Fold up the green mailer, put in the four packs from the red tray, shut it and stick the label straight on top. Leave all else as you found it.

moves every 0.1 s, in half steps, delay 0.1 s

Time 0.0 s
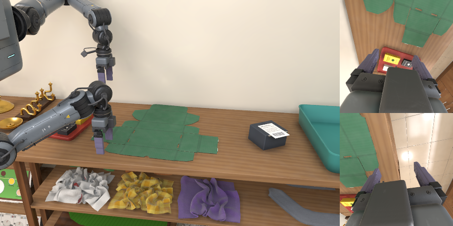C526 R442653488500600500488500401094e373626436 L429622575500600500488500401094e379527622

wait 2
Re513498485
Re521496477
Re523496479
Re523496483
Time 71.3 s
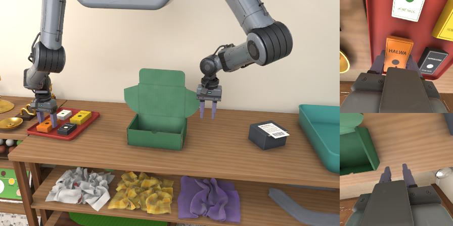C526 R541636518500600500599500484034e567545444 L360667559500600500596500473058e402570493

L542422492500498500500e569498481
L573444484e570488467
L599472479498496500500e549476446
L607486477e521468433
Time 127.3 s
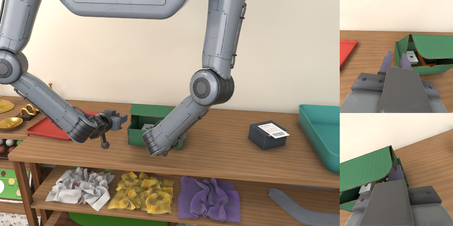C526 R514645524524515596596511474002e531572435 L451641528537529588591509459033e375563461

R500500500502500500500 L486480503489530519505
L498476502489530517500
L504474504489532517505
L506472506489532519500
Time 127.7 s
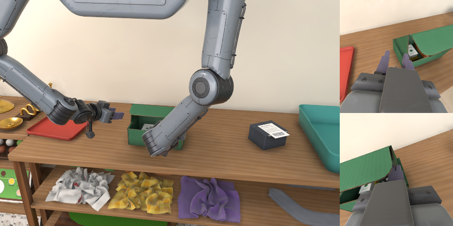C526 R514645524524515596596511474002e530573436 L449636528551543574577516438043e360552472

L506472504489530519505
L506472502489530517500
L506472502489532517505
L508474504489532519500
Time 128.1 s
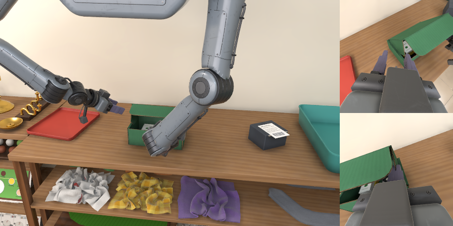C526 R514645524524515596596511474002e530573436 L451631529559554559560520422048e352544480

L510474504487532519504
L514474501487530519500
L518476499489530519503
L532482496489532517500
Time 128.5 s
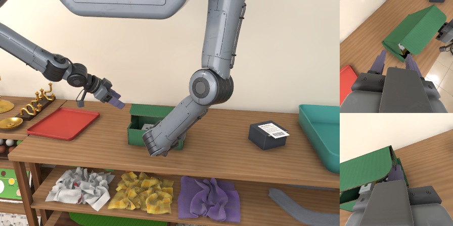C526 R514645524524515596596511474002e530572436 L453625529562568539537519409057e347535489

L548486494487532517500
L574492488489530519500
L593500484489530519500e573556565
L603506481489528517500e596562574
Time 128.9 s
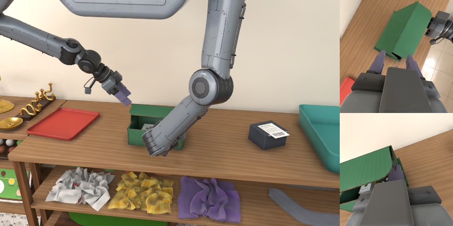C526 R514645524524515596596511474002e530572436 L466622527558580517509514401060e357542503

L603506483489528517500
L599510481489528517500
R500500500500500500517 L587514484491524514500
L552524490494514510500
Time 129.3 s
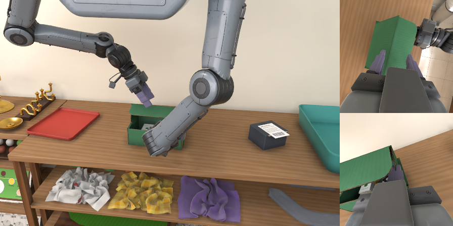C526 R514645524524515596596510474002e531573435 L488624524550587499487506401060e381553517

L518530497
R498500500 L500522498
hold
hold
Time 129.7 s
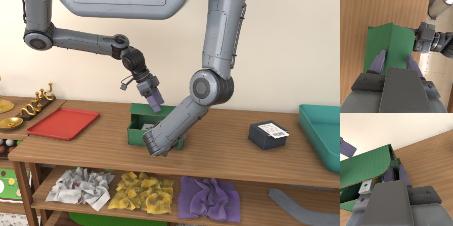C526 R514645524524515596596510474019e531573435 L493628523547588496483504401060e386555517

L498502498
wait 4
R498500502
hold
hold
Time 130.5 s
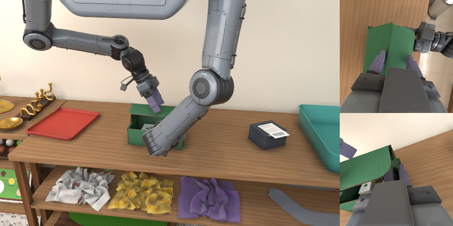C526 R514645525524515596596510474019e530573436 L493629523547588496483504401060e385555517

hold
R499498480500496496500
R502494464498488490496
R520494465491480488500
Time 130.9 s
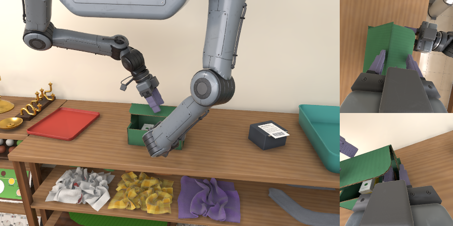C526 R514644521521515597597507478019e534572432 L492629523547588496483504401060e385555517

R543496478487472489493
R551498484485468489500
R551498488483468489500
R542498502483468489500
